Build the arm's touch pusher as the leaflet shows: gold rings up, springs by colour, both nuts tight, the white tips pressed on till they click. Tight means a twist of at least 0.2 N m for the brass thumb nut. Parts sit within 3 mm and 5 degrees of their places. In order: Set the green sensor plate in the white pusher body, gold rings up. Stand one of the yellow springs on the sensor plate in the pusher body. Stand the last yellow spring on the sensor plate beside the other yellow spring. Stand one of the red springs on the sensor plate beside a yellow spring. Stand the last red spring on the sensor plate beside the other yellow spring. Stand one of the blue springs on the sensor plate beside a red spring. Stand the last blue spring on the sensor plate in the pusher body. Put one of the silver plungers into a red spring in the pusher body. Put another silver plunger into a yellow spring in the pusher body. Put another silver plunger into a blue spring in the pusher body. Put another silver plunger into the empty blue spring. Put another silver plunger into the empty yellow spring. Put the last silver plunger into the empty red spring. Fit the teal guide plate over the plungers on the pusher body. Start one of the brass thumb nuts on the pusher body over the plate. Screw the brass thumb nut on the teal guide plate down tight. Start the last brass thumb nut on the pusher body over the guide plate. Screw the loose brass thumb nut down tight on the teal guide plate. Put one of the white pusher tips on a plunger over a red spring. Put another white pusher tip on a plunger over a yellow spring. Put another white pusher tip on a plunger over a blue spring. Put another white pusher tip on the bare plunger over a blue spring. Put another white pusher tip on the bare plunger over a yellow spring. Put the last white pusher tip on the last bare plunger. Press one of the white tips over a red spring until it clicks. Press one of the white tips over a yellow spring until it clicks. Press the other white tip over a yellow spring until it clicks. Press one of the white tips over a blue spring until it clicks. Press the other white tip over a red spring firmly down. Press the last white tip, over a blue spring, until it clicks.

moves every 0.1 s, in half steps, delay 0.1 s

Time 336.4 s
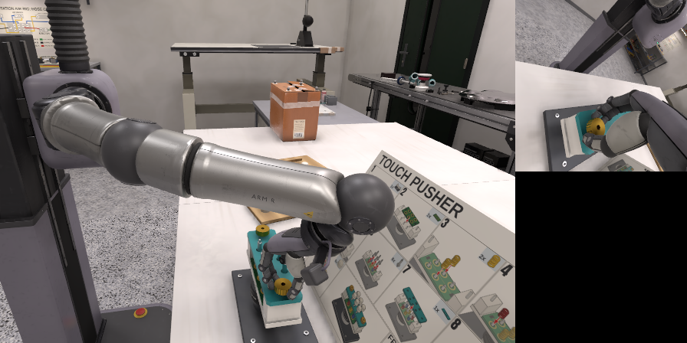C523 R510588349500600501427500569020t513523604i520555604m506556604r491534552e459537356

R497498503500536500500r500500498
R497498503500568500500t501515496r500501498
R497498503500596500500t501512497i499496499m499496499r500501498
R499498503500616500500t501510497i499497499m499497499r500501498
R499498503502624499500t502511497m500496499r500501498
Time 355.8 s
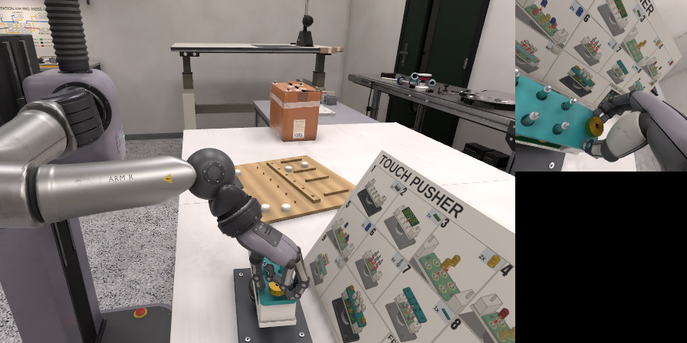C523 R507588349500600500595500470033t511517604i520562606m505562606r491534553e412543335

R501498502500470500500
R501500502500442500500
R500500500500414500500
R500498500499398498500
R500498500501402497500
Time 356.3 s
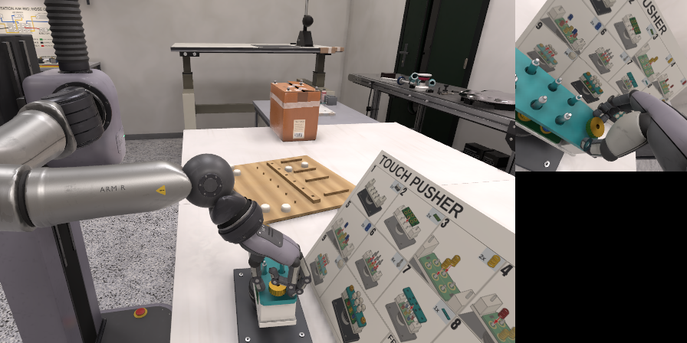C523 R507588349499600500600501508033t512517604i520562606m505562605r491534555e411544335

R501498502501418497500
R501496504499448498500
R501498504499474498500
hold
hold
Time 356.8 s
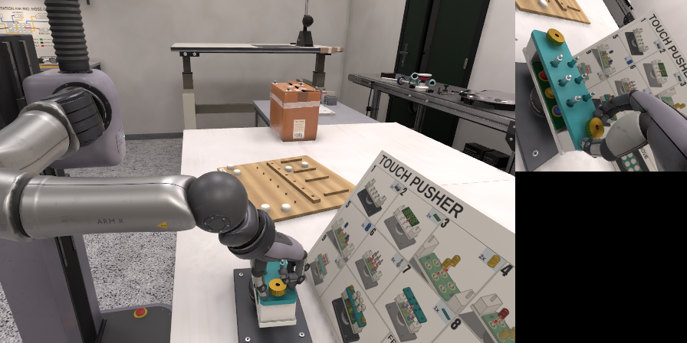C523 R508588349501600501585499552033t512517604i520562606m505562605r491534555e415544336

R499498503
Rt501504500i500495499m500496500
Rt501510500i500494499m500491500
Rt500507500i500495500m500496500
Ri500496500m500498500
Rt500498500i500496500m500501500
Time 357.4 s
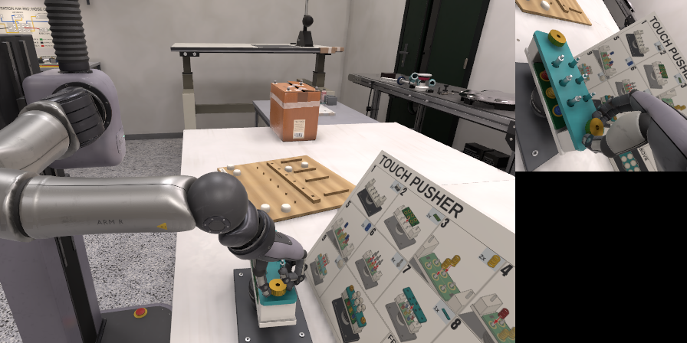C523 R508587349501600501585499552022t513522605i520557605m505557605r491534555e415544336

Rt501506499i500498500m500496499
R500500500t502520493i499492497m500490496r500500498
Rt503527490i498489496m499487495
Rr500500498
Rt502524491i498488496m499487495r500500498
Rr500500498
Rt502525490i498487496m500487495r500500498
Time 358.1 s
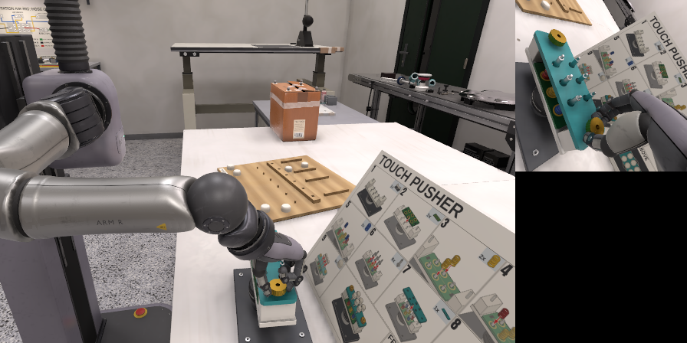C523 R508588349501600501585499552018t513524604i520555605m504555605r491534551e415544336

Rt502524491i498488497r500500498
Rt502526490i498488496r500501498
Rt503529488i498486495m500486494r500501498
Rt504532485i498484494m500484493r500501498
R501500502500504500500t504533484r500501498
R501500502500526500500
R501498502501552502500t503529487i497486495m500486494r500501499
R501500502499580503500t504531485i497485494m500484493
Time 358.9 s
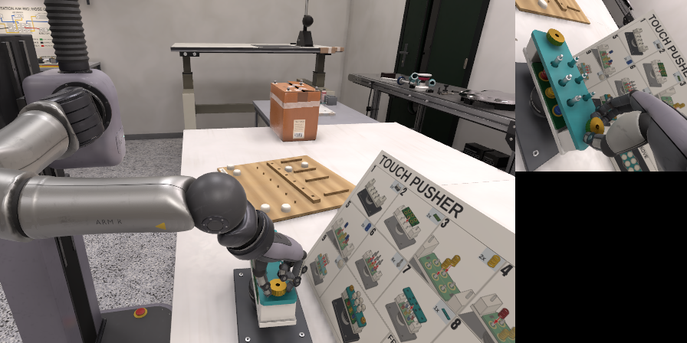C523 R507588349501600501590499545018t512525604i521554605m504555605r491536548e413544335

R503500501498598501500t505529487i497486495m500485493
R502498499499600498500t508527488i497487495
R501498497501588497500t511526489i496489496m500484493
R502498495501562497500t515524490
R500498500500534500500t516523491m499486494
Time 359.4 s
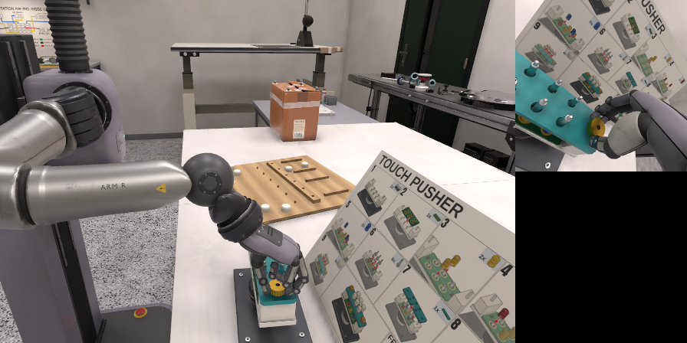C523 R508588349501600501598500479016t504526603i521554605m506555605r491536547e412543335

Rm499488495
Rt515523491m499491496
Ri498486495m500493498
Rt513521492i498487496m500494498
Rt506510498i499494499m500497499
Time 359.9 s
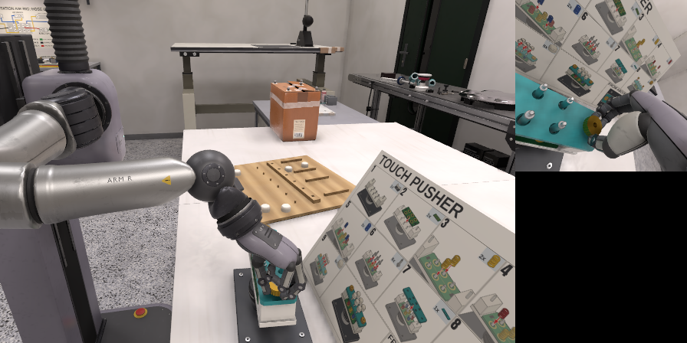C523 R508588348501600500595499469015t507526603i520556605m505552604r491536547e412543335

Rt500499500i499500500m500500499
Rt500498500i500501500m500501500
Rt501497500i500503500m500502500
Rt501497500i500504500m500503500
Rt503494501i500506500m500506500r500499503
Rt505495501i500503500m500507500r500498505
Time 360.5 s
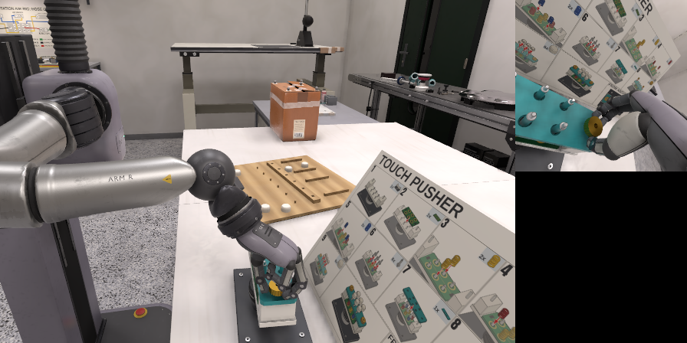C523 R508588349501600500595499469024t506522603i520560605m505557604r491536547e412543335

Ri500501500m500506501r500498506
Rt504498501m500502501
Rt502499500r500500503
hold
R501498502500498500500
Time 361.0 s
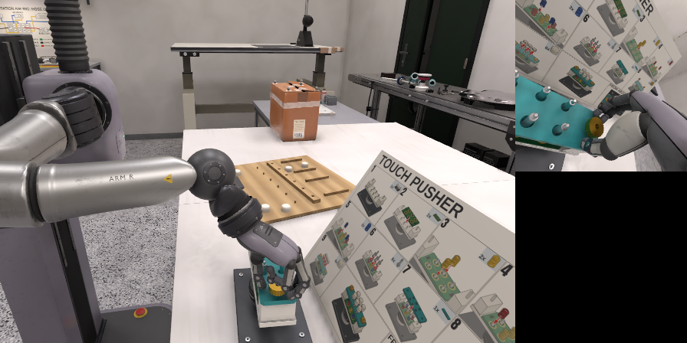C523 R508588349500600500595500470033t512517604i520562605m505562605r491534554e412543335

R501498502500482500500
R501498502500458500500
R498498501500428500500r500499501
R498498501500406500500
R501498502499400498500
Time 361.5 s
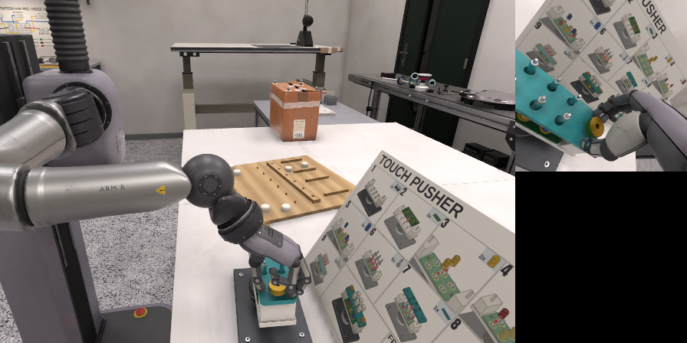C523 R507588349499600501600501507033t512517604i520562605m505562605r491534556e411543335

R503498501499408498500
R503498503499430498500
R501496502501460497500
hold
R499500503500496500500
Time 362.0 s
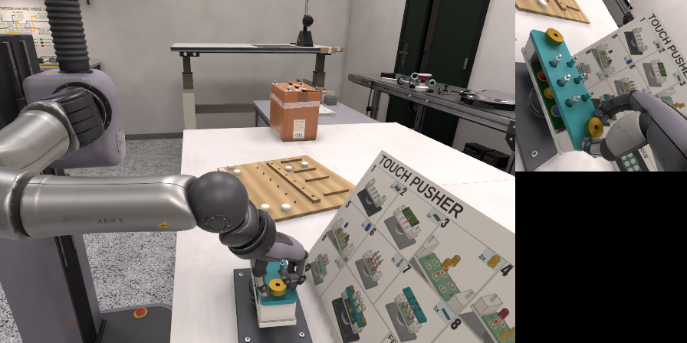C523 R508587349501600501586499552033t512517604i520562605m505562605r491533556e415543336

R499500503
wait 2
Rt501503500i500496500m500496500
Rt501510500i500494500m500495500
Rt500505500i500494500m500495500
Rt500504500i500494500m500495500
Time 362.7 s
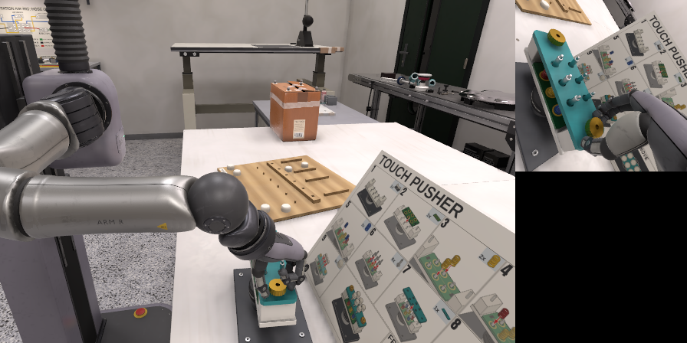C523 R508588349500600501585499552024t513522604i520558606m505558605r491533556e415543336

Rt500499500i500499500m500497500
Rt501512497i499494498m500494498r500501499
Rt503526491i498488496m500489495r501500497
Rt504535483i497483493m499484492
Rr500500498
Rt504534484i497482493m500483492r500500498
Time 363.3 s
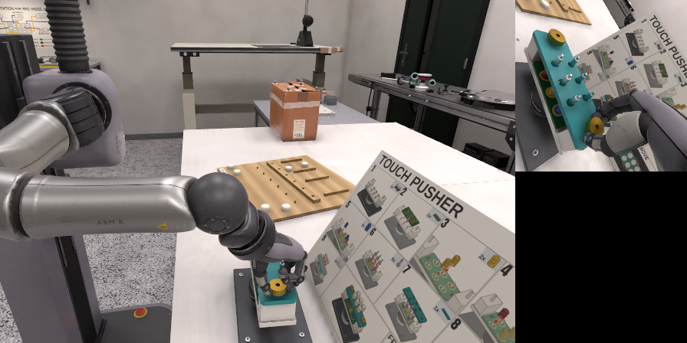C523 R508588349500600501585499552018t513524604i520555605m504555605r492534553e415543336

Rt504533484i498481493r500500498
Rr500500498
Rt504532485i498483494m499484493r500500498
R499498504t503530487i497484495m498485494r500500498
Rt503528488i497485495m498486494r500500498
Rt502527489i497486496m499487495r500501498
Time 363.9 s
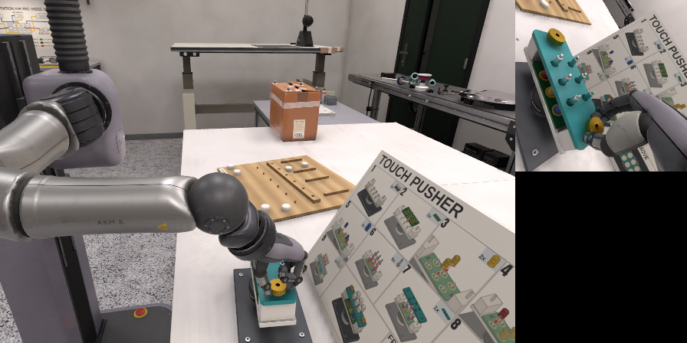C523 R508588349500600501585499552018t513524604i521554605m505555605r492534549e415543336

R499498503500502500500t502525490i498487496m500488495
R499498503500522500500t502524491i498488496m500489496
R499500503500548500500t502522492r500501499
R499500503498576501500t502521493i498489497m500490496
R501500502498596501500t504520493i498490497r500501499
R500500500500600500500t507520493
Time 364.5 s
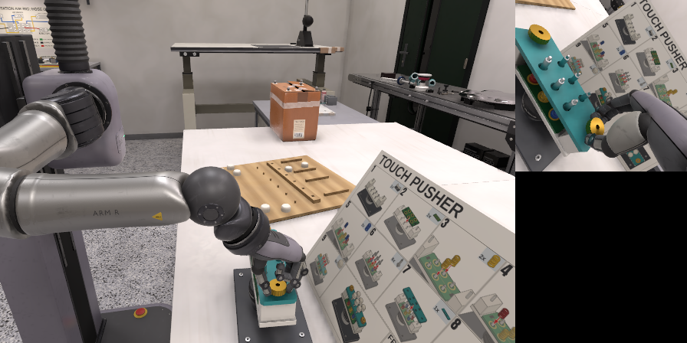C523 R507588349500600500597500522018t508524604i521553605m506557606r492535547e411543335

R502498499502592499500t510519494i497492497
R501498497501566497500t514519494i497492497m498486495
R500498500499536498500t515520493i497490496
Rt514522492i497489496m499487495
Rt512524491i497488496m499487494
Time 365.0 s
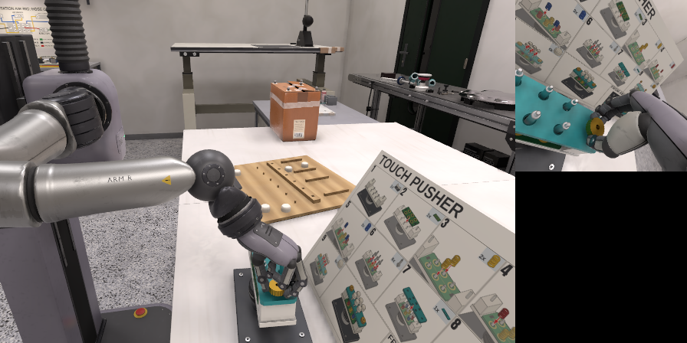C523 R508588349501600500596499471018t508524604i521554605m505556606r492536547e412542335

Rt512525490m499486494
hold
Rt506512497i498494499m500493498
Rt500499500i500500499m501500500
Rt500498500i500501500m500502500
Rt501497500i500503500m500503500
Rt501497500i500504500m500504500
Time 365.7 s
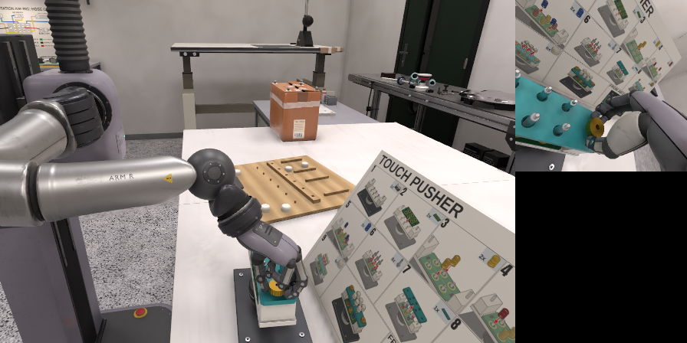C523 R508588349501600500595499470023t508522604i522556605m505559606r492536547e412542335

Rt502494500i499505500m500504500r500499502
Rt503496500r500498505
Rm500501499r500498505
Rt502499501i499501500r500499505
Rr500500504
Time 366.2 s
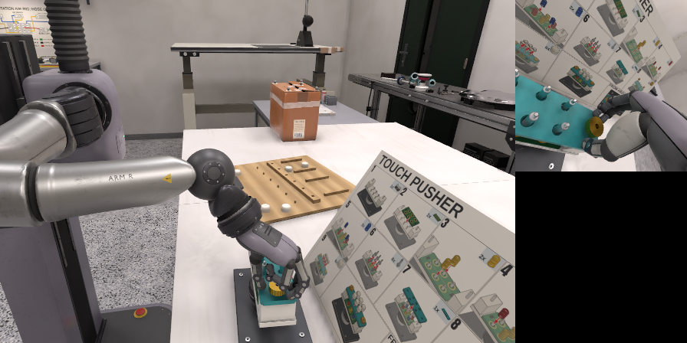C523 R508588349501600500595499470032t511517604i520561605m505562605r492534552e412542335

Rt501500500
Rm500499500
R501498502500484500500r500500501
R501498502500460500500
R501498502500432500500
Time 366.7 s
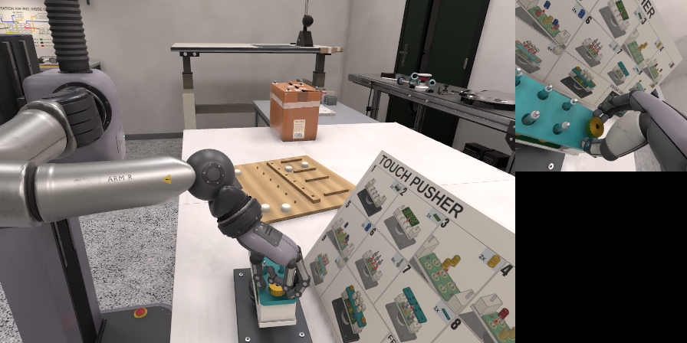C523 R508588349500600500598500479032t512517604i520562605m505561605r492534555e411543335

R500498500500408500500
R501498502500400500500
R501498502499406498500
R501498504501426497500
R501498502501456497500
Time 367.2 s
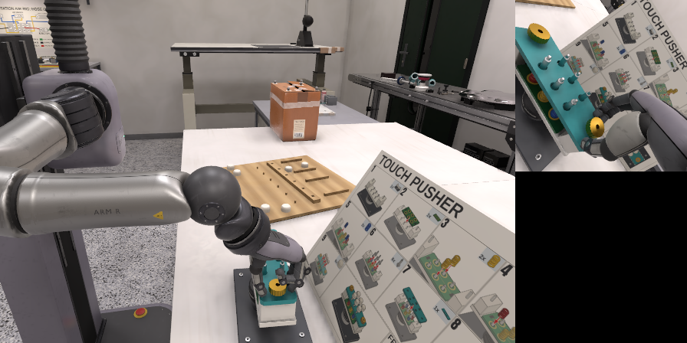C523 R508588349500600500589500545032t512517604i520562605m505561605r492534555e414543335

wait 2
R499498503
hold
Rt501506500i500495500m500495500
Rt501510500
Rt500504500i500495500m500495500
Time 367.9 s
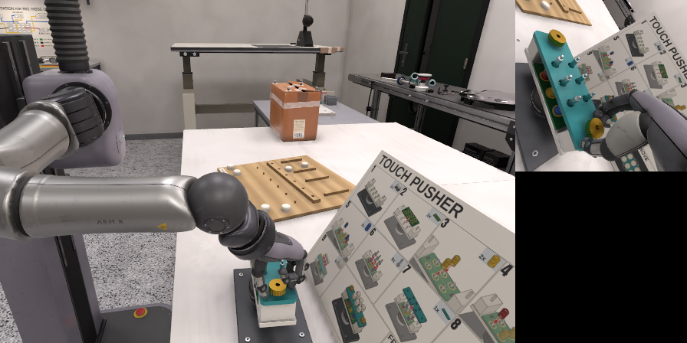C523 R508587349501600501585499552027t512520604i520559605m505559605r492534555e415543336

Rt500498500i500494500m500495500
Rt501509498i500495499m500495499r500500499
Rt502524492i499490497m499490496r500500498
Rt504535484i498485494m499485492r500500497
Rt504534484
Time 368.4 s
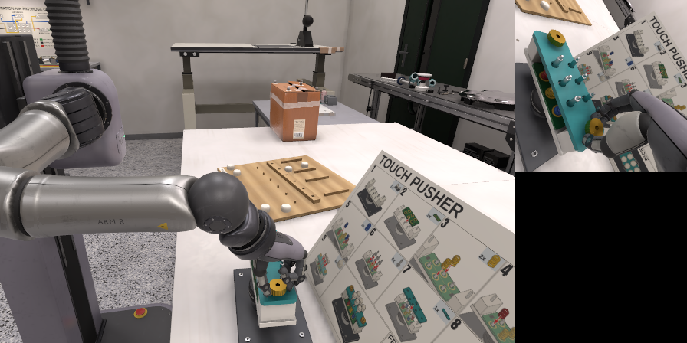C523 R508588349501600501585499552019t513523604i520554605m505556605r492534554e415543336

Rt504534484i497483493m500483492r500500498
Rr500500498
Rr500500498
Rt504533485i497484494m499484493r500500498
Rt503531486i497485495m498485494r500500498
Rr500500498
Rt503529487i498486495m499486494r500501498
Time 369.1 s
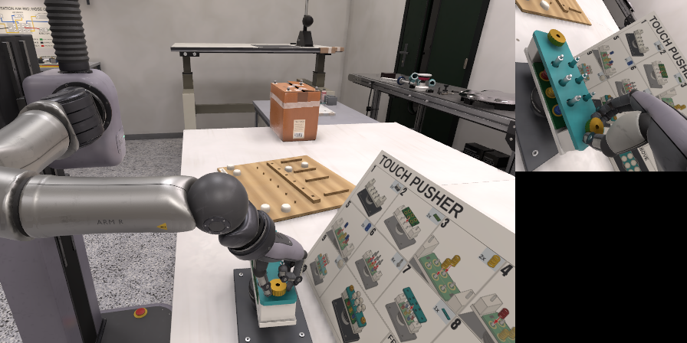C523 R508588349501600501585499552018t513524604i520554605m505555605r492534549e415543336

Rt503528488
R500498500498510501500m501487494
R501498502498532501500t503527489i498487495r500501499
R501500502500560500500
R500500500500586500500
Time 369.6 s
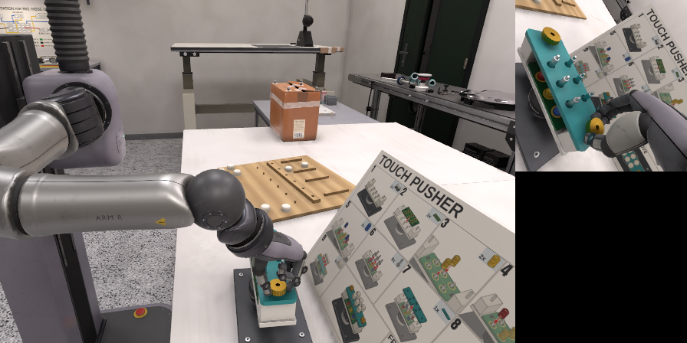C523 R508588349500600500593500537018t510524604i520554605m506556605r492535547e413543335

R500500500500600500500
R501498497500598500500t509527489i498488496m499485494r500501500
R501498497499584498500t513527489m498484493
R501498496499554498500t517526490m498483493
hold
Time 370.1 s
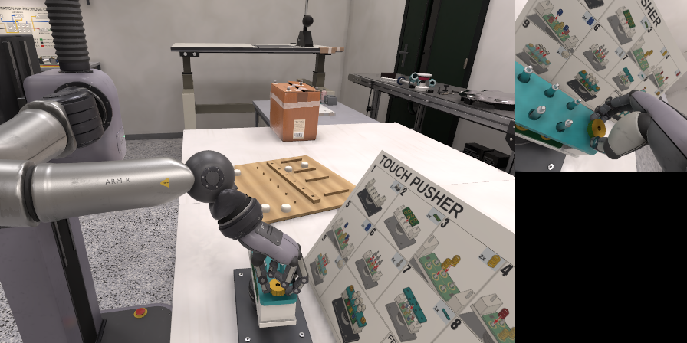C523 R508588350501600500597499474017t504525603i521553605m505557605r492536547e412542335

R499498498500510500500t517526490m499485494
Rt514525490m499487495
hold
Rt509519493i497491497m500490496
Rt502507499i499497500m500496499
Rt499499500i500501500m500501500
Rt499498500i500502500m500502500
